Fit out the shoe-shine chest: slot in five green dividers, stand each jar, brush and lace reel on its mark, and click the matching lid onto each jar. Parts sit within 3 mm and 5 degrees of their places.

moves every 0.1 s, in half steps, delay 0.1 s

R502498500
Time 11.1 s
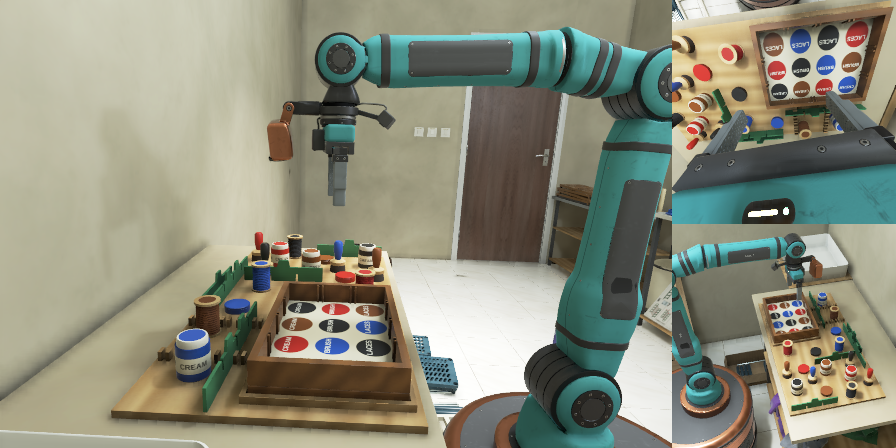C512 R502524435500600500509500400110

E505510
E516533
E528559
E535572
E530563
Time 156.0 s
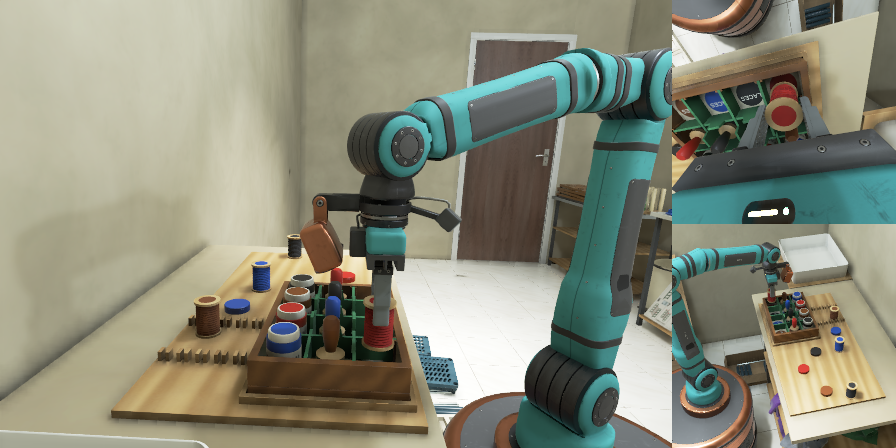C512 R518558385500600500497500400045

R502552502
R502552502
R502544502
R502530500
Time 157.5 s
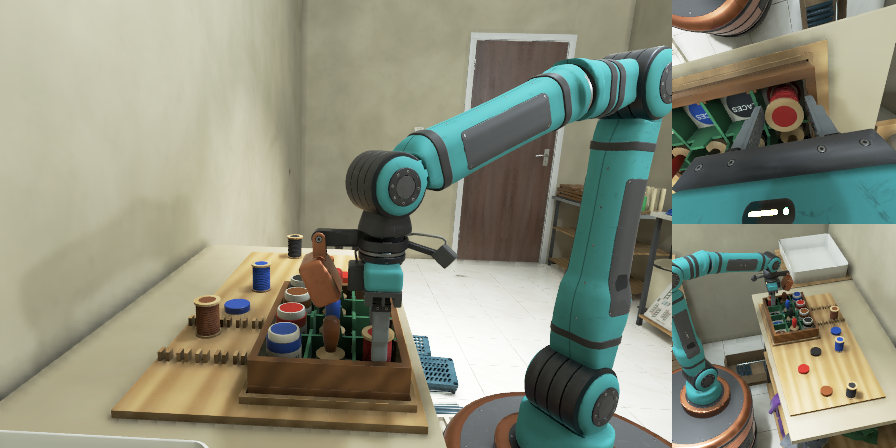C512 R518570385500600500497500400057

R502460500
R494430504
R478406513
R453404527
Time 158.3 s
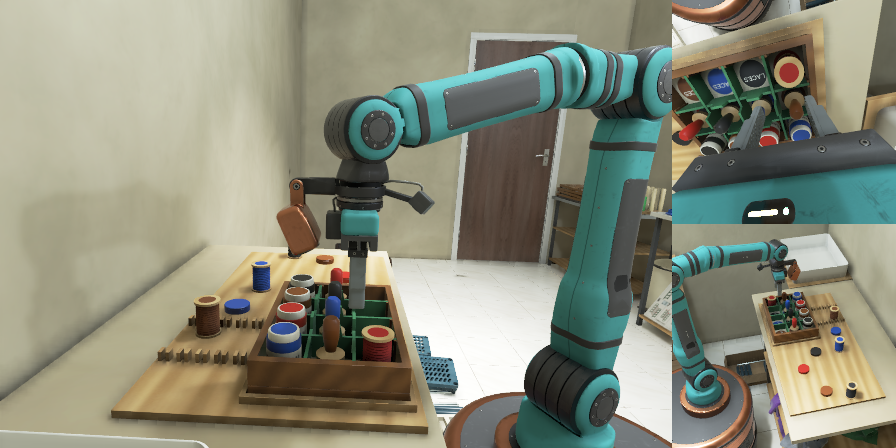C512 R506552392500600499497499400061

R378496566
R378498566
R378500566
R378502566
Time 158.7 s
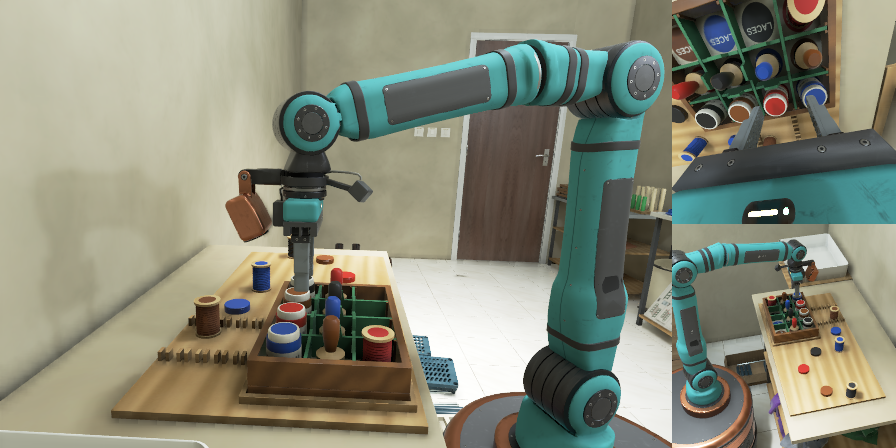C512 R486551402501600499497499400061

R378504566
R380510566
R380516564
R384528561
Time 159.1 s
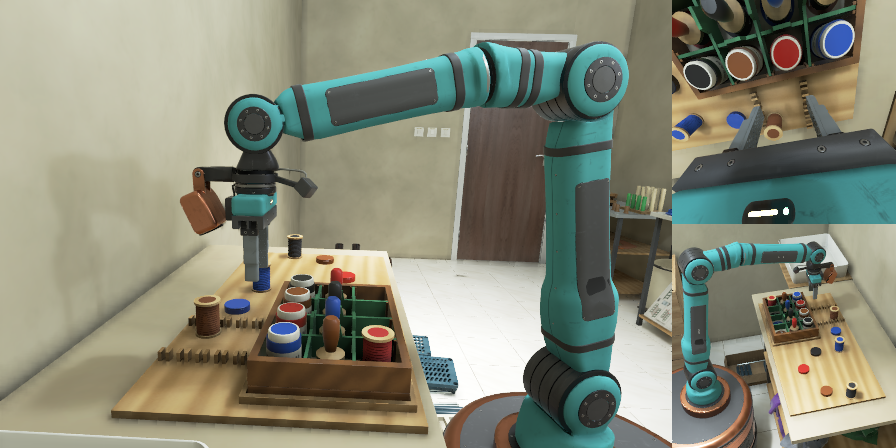C512 R468552411501600499497499400061

R390544559
R409556549
R439558534
R469546519
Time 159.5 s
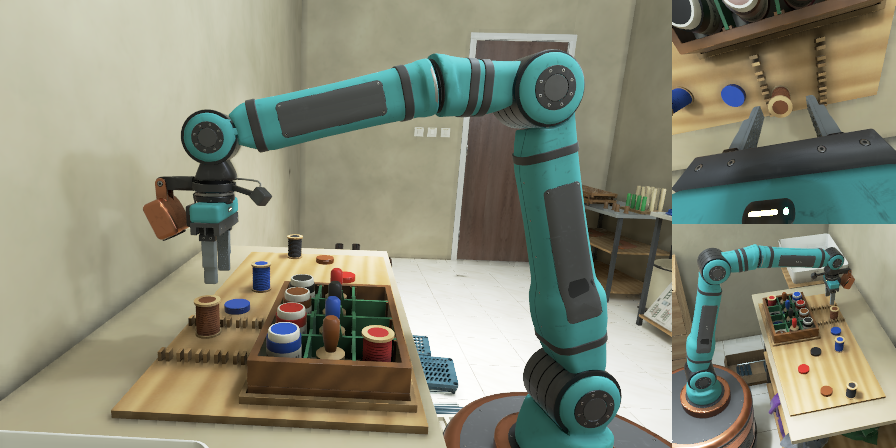C512 R450558421501600499497499400061

R488526508
hold
hold
hold
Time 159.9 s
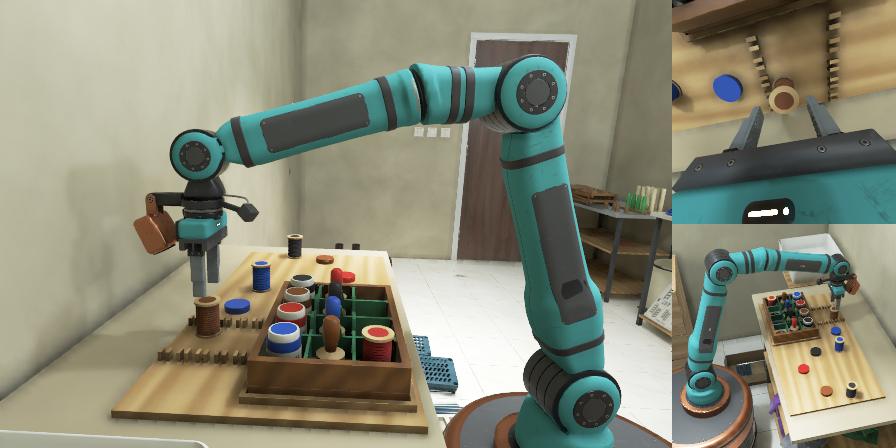C512 R446564423500600500497500400061

hold
R502514500
R500530500
R500546500
R500552500
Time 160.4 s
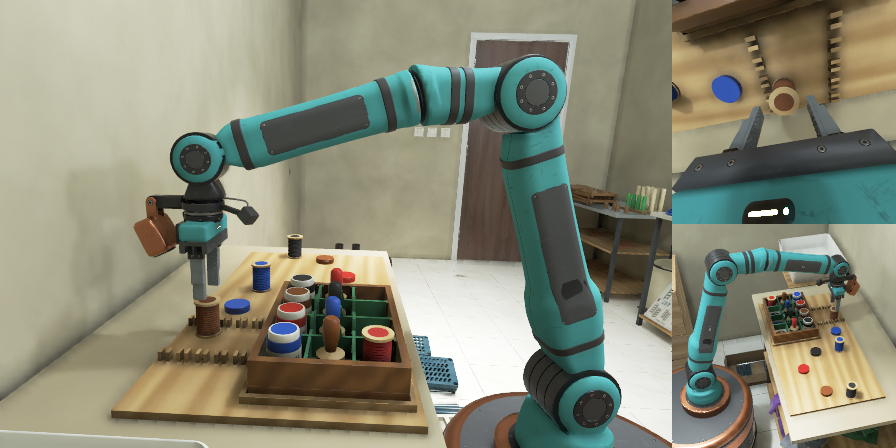C512 R446566423500600500497500400061

R502542500
R502530500
hold
R502504500
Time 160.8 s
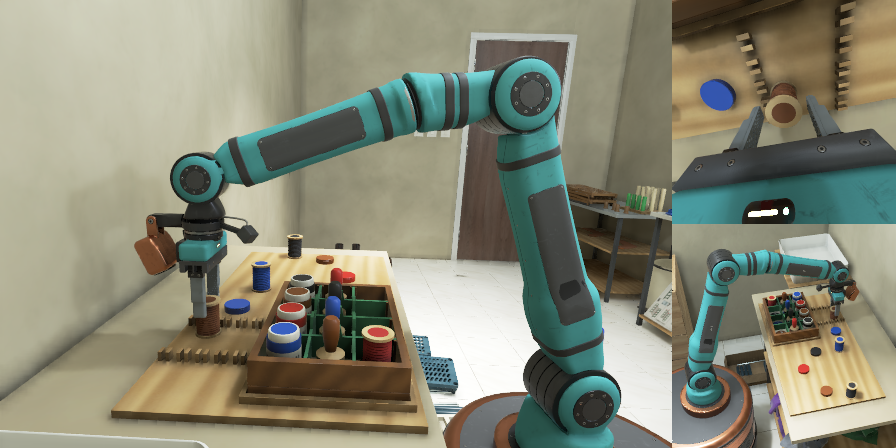C512 R446574423500600500497500400061

hold
R502498500500500500479
hold
hold
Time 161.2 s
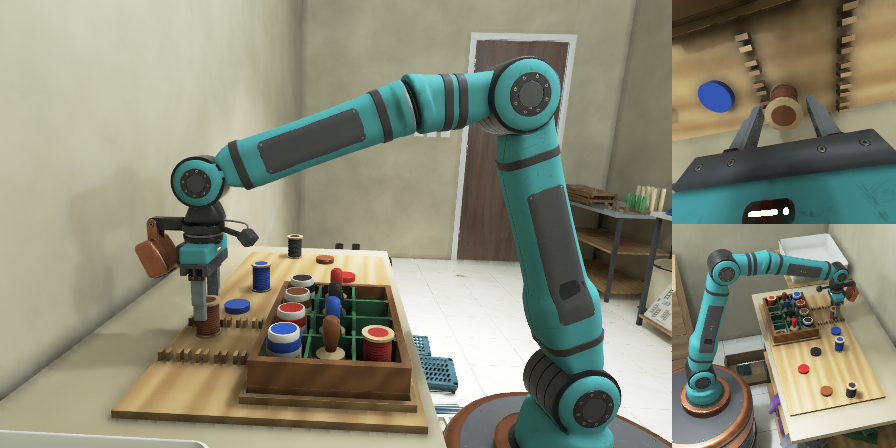C512 R446575423500600500497500400051

hold
hold
R502498500500500502495
hold
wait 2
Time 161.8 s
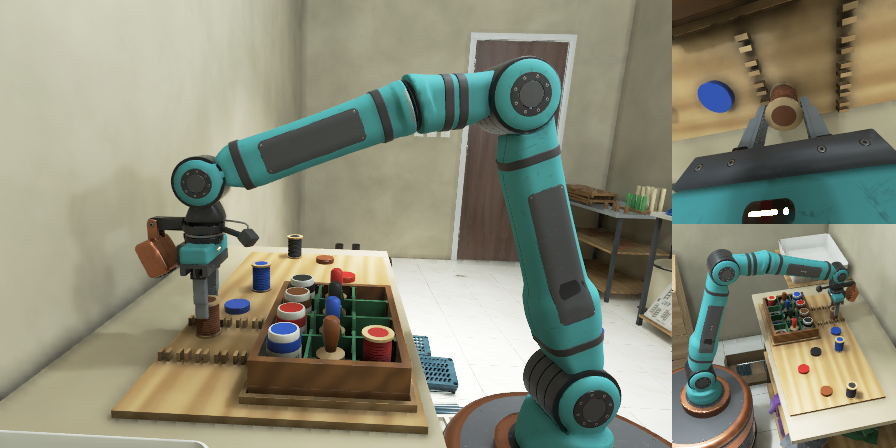C512 R446575423500600500497500400045

R502472500
R502442502
R510400504
R524376505
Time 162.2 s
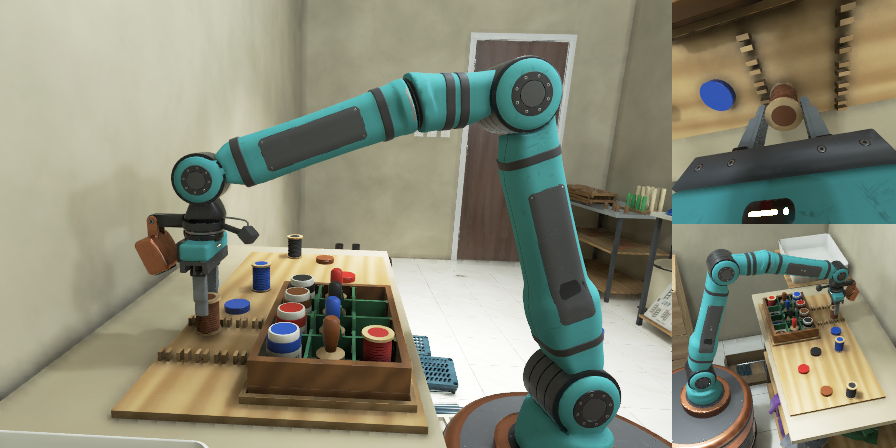C512 R446570423500600500497500400045

R548370511
R574378516
R601400523
R621420528
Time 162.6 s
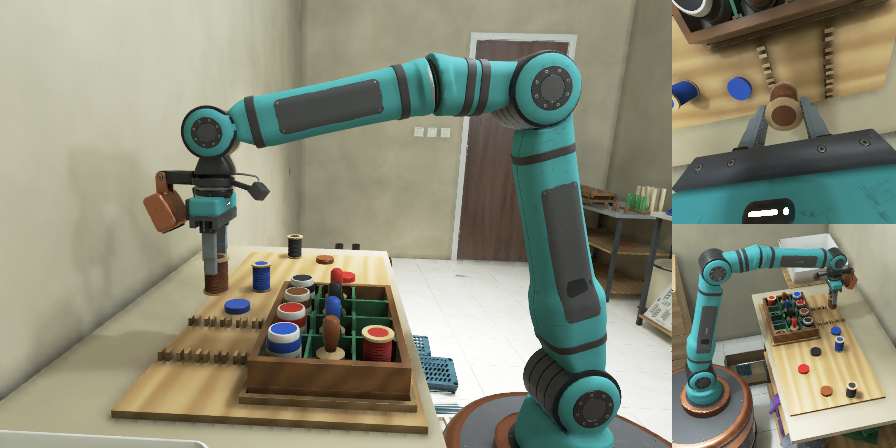C512 R453550425499600500497500400045

R635444532
R643464534
R647480534
R647490534
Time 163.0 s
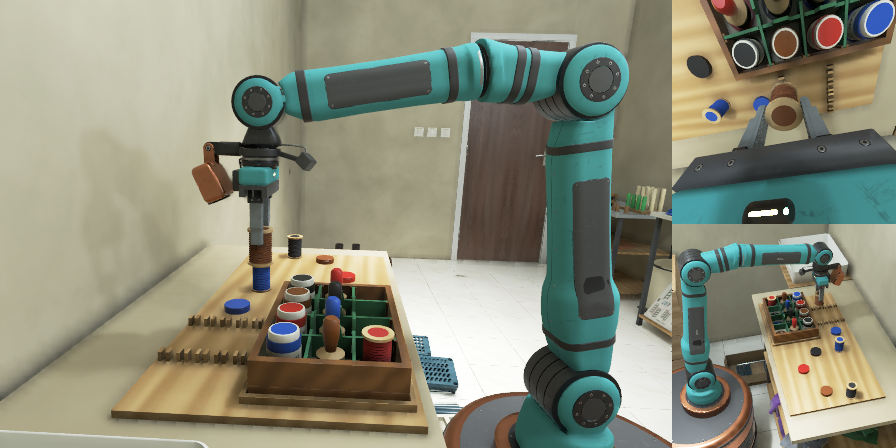C512 R475542430499600500497499400045

R649494534
R649496534
R649502534
R643514532
